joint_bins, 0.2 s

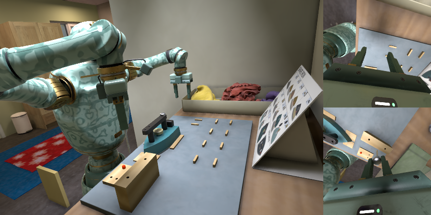R joints 136 56 -107 101 -112 121 -40, 498 -309 1043, 0 0 -100, 68 -74 1, 23. L joints 119 59 -98 122 137 -111 8, 439 251 952, -1 0 -100, 100 -1 -1, 60. Torso joints 224. Base. Camera 824 -659 1226, -48 82 -31, 88 46 -13

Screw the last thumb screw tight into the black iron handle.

128 112 137 143 141 122 109 40 128 128 128 128 128 128 128 139 128 128 128 128
